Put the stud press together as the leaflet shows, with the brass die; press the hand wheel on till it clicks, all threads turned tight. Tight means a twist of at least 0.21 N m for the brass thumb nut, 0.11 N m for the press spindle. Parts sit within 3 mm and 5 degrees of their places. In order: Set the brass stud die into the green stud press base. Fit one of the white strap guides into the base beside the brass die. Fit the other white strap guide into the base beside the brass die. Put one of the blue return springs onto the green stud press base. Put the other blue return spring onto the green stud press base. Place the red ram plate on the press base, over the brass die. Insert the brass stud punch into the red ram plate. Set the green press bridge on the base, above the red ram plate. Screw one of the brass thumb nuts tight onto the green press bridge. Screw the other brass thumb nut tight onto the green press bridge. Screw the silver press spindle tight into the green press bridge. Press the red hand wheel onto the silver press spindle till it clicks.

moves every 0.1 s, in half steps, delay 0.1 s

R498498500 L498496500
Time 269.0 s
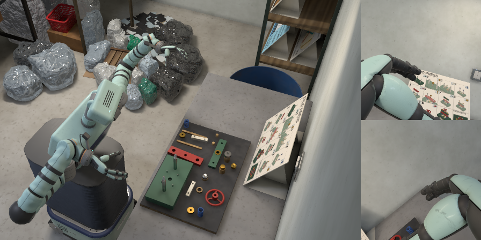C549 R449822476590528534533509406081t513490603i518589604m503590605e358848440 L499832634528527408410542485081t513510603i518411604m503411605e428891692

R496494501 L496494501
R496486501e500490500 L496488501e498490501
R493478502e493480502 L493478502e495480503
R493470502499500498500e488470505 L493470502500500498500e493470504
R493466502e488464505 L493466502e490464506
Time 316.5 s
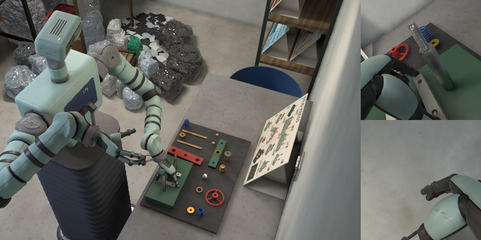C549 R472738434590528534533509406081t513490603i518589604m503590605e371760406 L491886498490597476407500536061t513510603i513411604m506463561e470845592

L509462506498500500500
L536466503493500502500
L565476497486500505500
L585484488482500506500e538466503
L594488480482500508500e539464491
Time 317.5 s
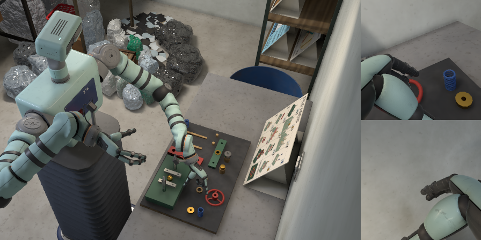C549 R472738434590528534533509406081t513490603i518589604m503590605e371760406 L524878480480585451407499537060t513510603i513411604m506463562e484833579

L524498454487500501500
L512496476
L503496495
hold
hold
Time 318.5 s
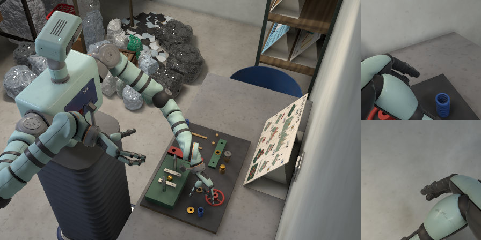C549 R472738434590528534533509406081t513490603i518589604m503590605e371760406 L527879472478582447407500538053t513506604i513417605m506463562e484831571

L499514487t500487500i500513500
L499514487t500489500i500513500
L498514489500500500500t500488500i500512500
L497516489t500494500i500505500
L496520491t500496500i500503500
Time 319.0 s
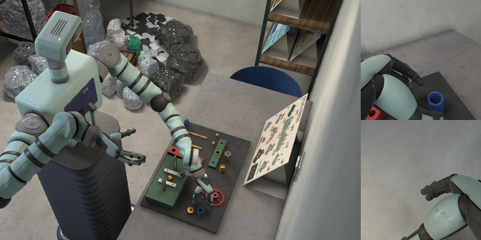C549 R472738434590528534533509406081t513490603i518589604m503590605e371760406 L527884468478582447407499538027t513489605i513434605m506463562e482831564

L494522490t500498500
L494520492t500497500
L497514495t500498500i500503500
L498504500t500494499i500508499m500500498
Lt500498500i500502500m499500500
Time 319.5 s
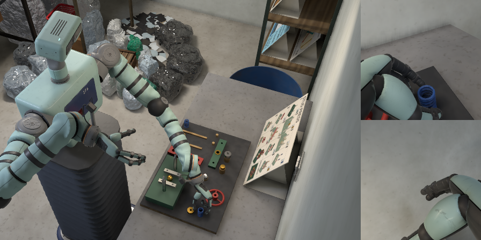C549 R472738434590528534533509406081t513490603i518589604m503590605e371760406 L526889465478582447407499538024t513486605i513437605m506463562e480831559

Lt499500500i500498500m500500501
Lt500502500
hold
Li499499500
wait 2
Lt500495500i500505500
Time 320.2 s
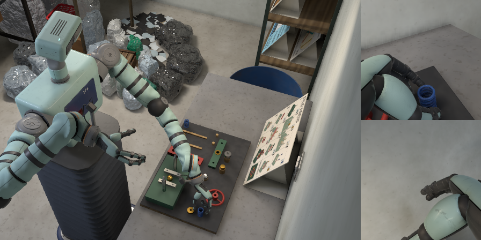C549 R472738434590528534533509406081t513490603i518589604m503590605e371760406 L526889466478582447407499538023t513485604i512436605m506463563e480831559

hold
Li500505500
L499498504t500496500i500505500
Lt500497500i500505500
Lt500497500i500505500
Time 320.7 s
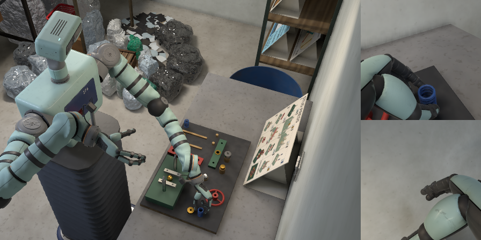C549 R472738434590528534533509406081t513490603i518589604m503590605e371760406 L526890466478582447407499538014t513480604i513443605m506463563e480831559

Lt499496500i500505500
Lt500499500i501500500
Lt500494499i501507498m500500499
Lt501486496i502515495m500500497
Lt502481494i503520493
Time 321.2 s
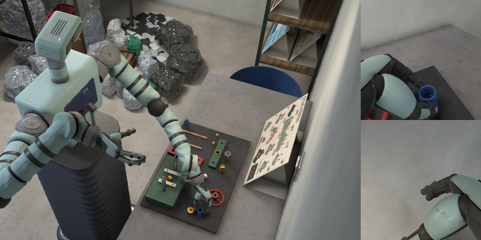C549 R472738434590528534533509406081t513490603i518589604m503590605e371760406 L526890466478582447407499538010t513478604i513446605m506463562e480831559

Lt502481494m500500497
L497484503t502480494i503519493m500500497
L497466505
L489454520500496502500m500500497
L475450545500488502500e505522573
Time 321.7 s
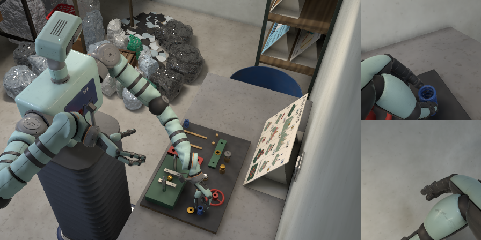C549 R472738434590528534533509406081t513490603i518589604m503590605e371760406 L526885466478582447407499537009t513477604i513447605m506463558e480831561

L465448566500482500500
L458446578498480500500m500500498
L455444582498478500500
L455444582500478500500
L457446582501478502500t503481493m500499498
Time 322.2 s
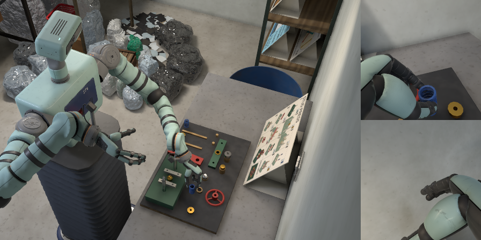C549 R472738434590528534533509406081t513490603i518589604m503590605e371760406 L515869488490582443402500517009t513477604i513447605m506463555e475842588

L457446582501478502500
L455446582500478500500e466518554
L455448582500478500500e464516547
L456448580502478500500e460518536
L457450576502478500500e460518527
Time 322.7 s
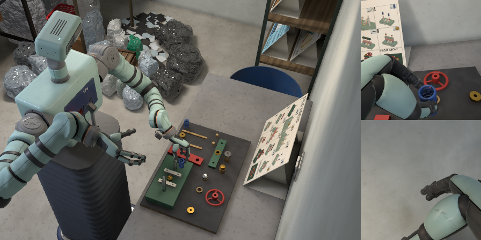C549 R472738434590528534533509406081t513490603i518589604m503590605e371760406 L504855510502582442400500496010t514476604i513447605m506462553e465847602

L467466560502482500500
L479494536501490502500
L489508518
L496506507500498500500
hold
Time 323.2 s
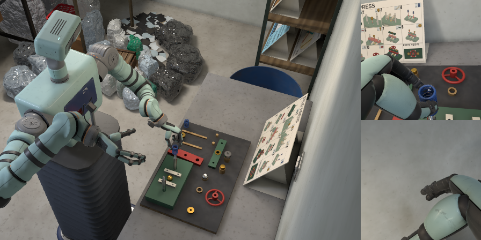C549 R472738434590528534533509406081t513490603i518589604m503590605e371760406 L499852519507582443401499487009t514476604i513446605m506462553e459850607

L498498501
hold
L497498503
L498500501500500498500
L500508502501500496500
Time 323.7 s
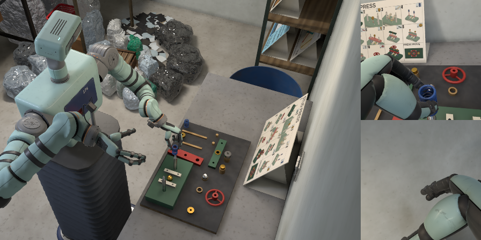C549 R472738434590528534533509406081t513490603i518589604m503590605e371760406 L499852519507582443401499486009t514476604i513446605m506462553e458850607

L500520502501500494500
L498528501
L498528501500500498500t501481494
L497524503
L499520504e501496513
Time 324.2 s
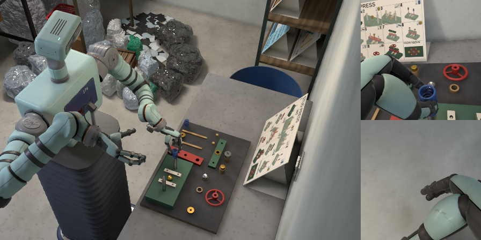C549 R472738434590528534533509406081t513490603i518589604m503590605e371760406 L499860519510582444401503486010t513477604i513447605m506462553e456850610

L500514502
L498514501
L498518501
L500524502
L500530502
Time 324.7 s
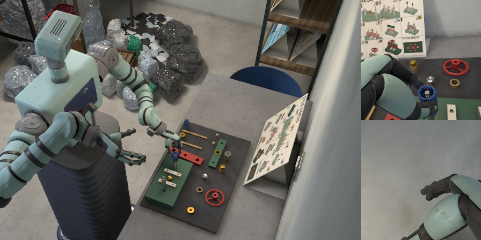C549 R472738434590528534533509406081t513490603i518589604m503590605e371760406 L499866519510582444401503486010t513477604i513447605m506462553e456850611

L497538503
L497540503e496498509
L498540501e498498508
L498534501e497500505
L497526503
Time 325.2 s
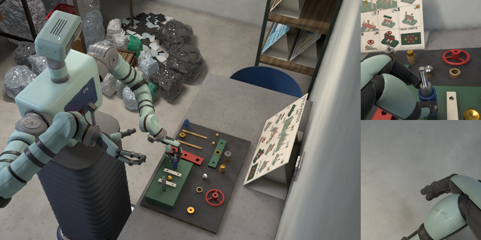C549 R472738434590528534533509406081t513490603i518589604m503590605e371760406 L499877519510582444401503486009t513476604i513446605m506462553e454850613

L499518504
L498512501
L498508501
hold
hold
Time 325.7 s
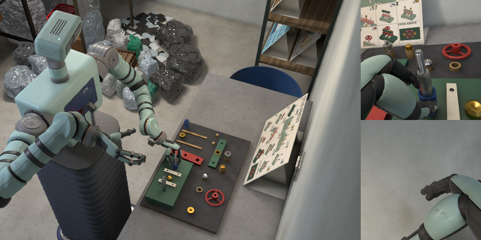C549 R472738434590528534533509406081t513490603i518589604m503590605e371760406 L499881519510582444401503486009t513476604i513446605m506462553e453850613

hold
Lt501491498i502511497
Lt500499500i500501500
Lt500501500i500499500
Lt500501500i500498500
Lt500502500i500498500
Lt500503500i500498500
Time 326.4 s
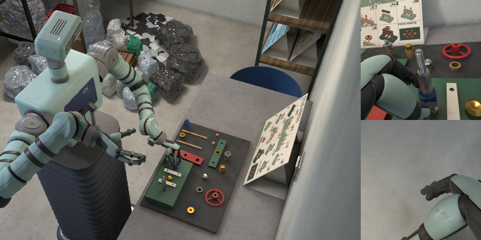C549 R472738434590528534533509406081t513490603i518589604m503590605e371760406 L499881519510582444401503486013t513479604i512443606m506462553e453850613

Lt500508500i500492500m500501503
Lt499506500i500493500m500500505
hold
Lm499500505
Lt500501500m499501504
Lm500501504
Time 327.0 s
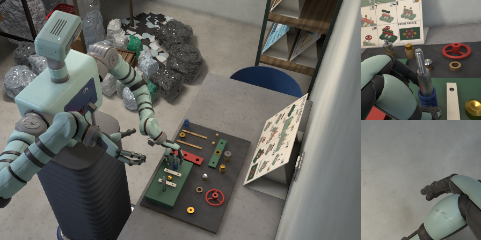C549 R472738434590528534533509406081t513490603i518589604m503590605e371760406 L499881519510582444401503486023t513485604i512436606m506462558e453850613

L498486508m500500502
L496468516
L496464532498498500500m500500501
L497472553496492499500e487484544
L502484575496486499500e477478560
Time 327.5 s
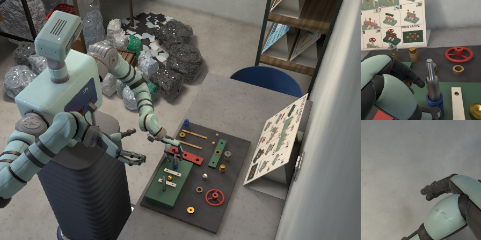C549 R472738434590528534533509406081t513490603i518589604m503590605e371760406 L499875524511582443401503485023t513485604i512435606m505463562e452848619

L506498594494482499500e464472573
L507504605492478498500e454464577
L506506609492478498500e449460574
L506506609493478496500e448456570
L505506606493476496500e448454561
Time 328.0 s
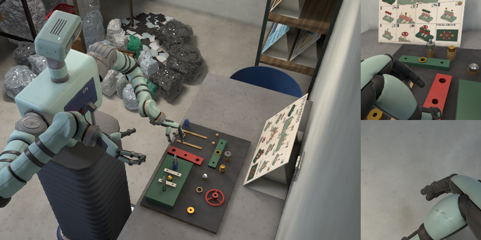C549 R472738434590528534533509406081t513490603i518589604m503590605e371760406 L501875551522578441406502467023t513485604i512435606m505464562e440837640

L505506606492476498500e448452553
L507506607492476498500e449452547
L507506605495478497500e438466534
L508506603495478497500e431478522
L506504592494480499500e437484513
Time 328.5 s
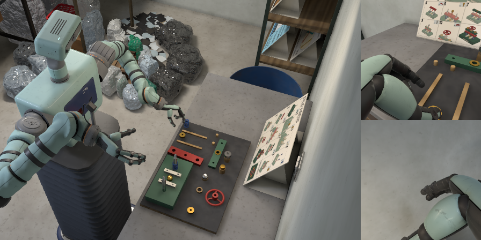C549 R472738434590528534533509406081t513490603i518589604m503590605e371760406 L504877581536573442415501448023t513485604i512435606m505464562e424825652

L505502573496484499500e448494504
L503502546499488498500
L500500518
L500498502
hold
